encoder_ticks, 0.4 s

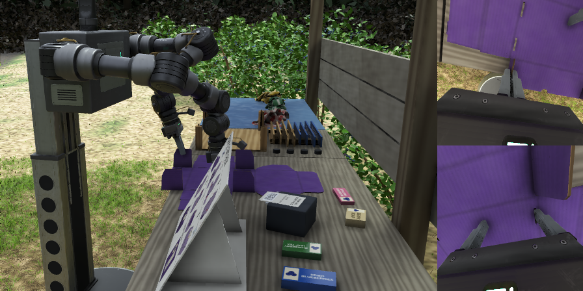R joints 89 9 -119 81 -58 -3 -25, 565 -99 15, 11 2 -99, 15 -99 0, 100. L joints 99 -11 -124 128 -72 -26 56, 374 63 68, 33 5 -94, 14 -99 -1, 3. Torso joints 788. Base. Camera 862 -1569 562, -20 94 -27, 98 21 1
3057,2147,694,2973,1387,2019,1765,100,3169,1926,632,3508,1223,1753,2683,3,788,0,0,2048

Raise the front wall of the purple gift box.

3043,2140,686,2957,1393,2014,1760,100,3181,1963,646,3488,1240,1769,2620,0,787,0,0,2048
